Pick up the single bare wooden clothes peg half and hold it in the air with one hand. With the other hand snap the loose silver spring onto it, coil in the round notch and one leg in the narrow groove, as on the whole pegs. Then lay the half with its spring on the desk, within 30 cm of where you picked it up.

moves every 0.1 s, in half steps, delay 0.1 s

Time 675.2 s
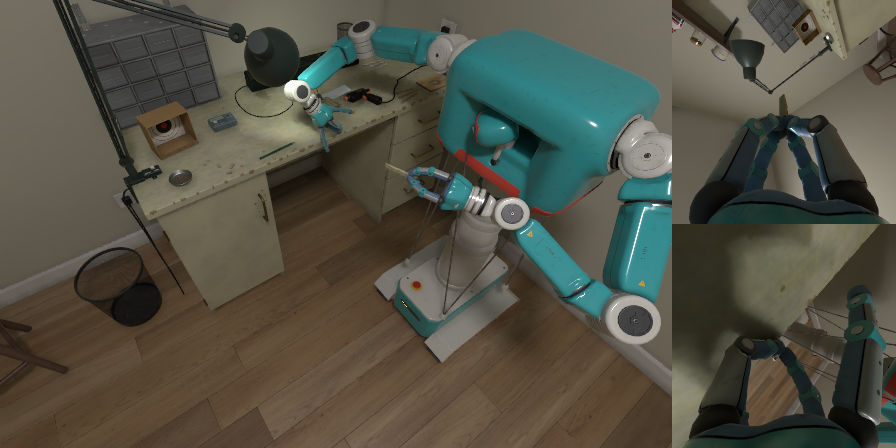C550 R504690522564576507559456432000t500492619i582500619m500501619r419500619e524626561 L546633402410494544498599510003t500508623i505500622m500491623r495500623e644660333

R501500497496490495500t500502500i494500503m500498499r506500503e490500489 Lt501476482i470498474m502536467r535499465
R504500499497494497500t500498501i498500501m500502501r503500502 Lt501476482i470498474m502536467r535499465
Ri502500499r498500499 Lt501476482i470498474m502536467r535499465
Rt500501499i507500497m500498499r493500497 Lt501476482i470498474m502536467r535499465
R500500500t500506497i505500498m500492495r495500497 Lt501476482i470498474m502536467r535499465
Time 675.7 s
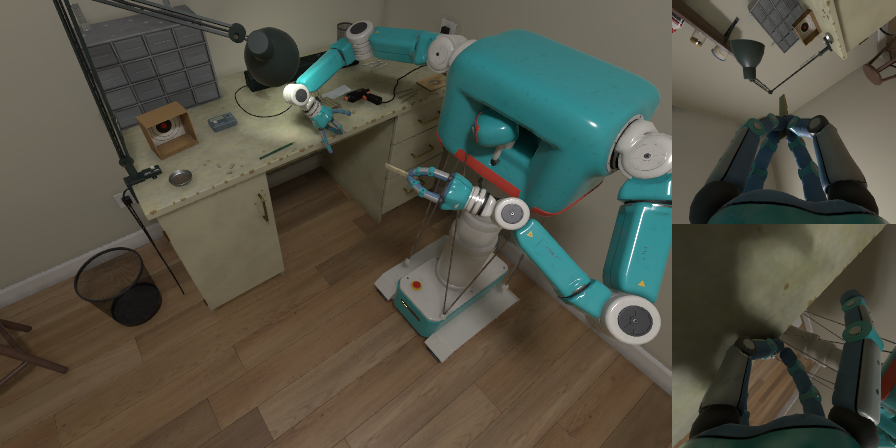C550 R504690522566574510562453437000t500490621i580500620m500503620r420500620e523626559 L546633402410494544498599510003t500508623i505500622m500491623r495500623e644660333

Rt500507496i499500500m500490494r501500500 Lt501476482i470498474m502536467r535499465
Rt500506497i498500501r501500500 Lt501476482i470498474m502536467r535499465
Rt500504498i497500502m500494496r504500502 Lt501476482i470498474m502536467r535499465
R501496502t500498501i496500502m500502501r505500502 Lt501476482i470498474m502536467r535499465
R500496504i499500500r501500500 Lt501476482i470498474m502536467r535499465
